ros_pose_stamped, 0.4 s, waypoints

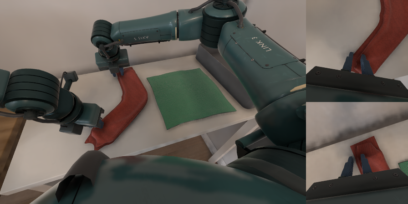R 588 -72 824, 40 -10 -91, -18 -98 3, 23. L 364 52 823, 25 -17 -95, -49 -87 2, 24. Base. Head -23 49. Camera 101 -30 1172, 60 -25 -76, -39 -92 0
right_pose: {position: {x: 0.5881, y: -0.0721, z: 0.8236}, orientation: {x: 0.974, y: -0.088, z: 0.207, w: 0.032}}
right_gripper: {position: 0.0235}
left_pose: {position: {x: 0.3640, y: 0.0515, z: 0.8235}, orientation: {x: 0.957, y: -0.246, z: 0.146, w: 0.050}}
left_gripper: {position: 0.0236}
base: {forward: 0.0000, left: 0.0000, turn_left: 0.000}
head: {pan: -0.400, tilt: 0.861}

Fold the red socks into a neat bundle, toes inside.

right_pose: {position: {x: 0.5889, y: -0.0649, z: 0.8236}, orientation: {x: 0.974, y: -0.087, z: 0.208, w: 0.030}}
right_gripper: {position: 0.0298}
left_pose: {position: {x: 0.3676, y: 0.0576, z: 0.8235}, orientation: {x: 0.957, y: -0.246, z: 0.146, w: 0.050}}
left_gripper: {position: 0.0298}
base: {forward: -0.0001, left: -0.0001, turn_left: 0.000}
head: {pan: -0.397, tilt: 0.860}
